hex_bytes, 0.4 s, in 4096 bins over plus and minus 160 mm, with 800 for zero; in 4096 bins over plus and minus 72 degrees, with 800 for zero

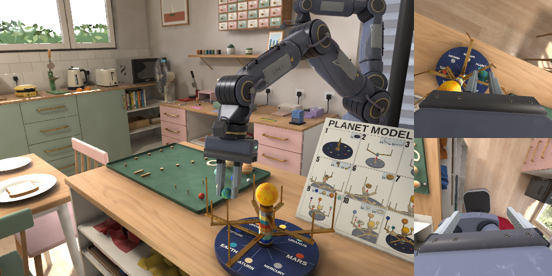R 422 69 1429, 0 100 0, 48 0 88, 110. L 37 314 619, -10 98 -20, -89 0 46, 24. Base. Camera 1317, -1 29 96, 100 3 0

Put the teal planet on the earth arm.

8008008008008008000007E2804874800800800D6E800800800
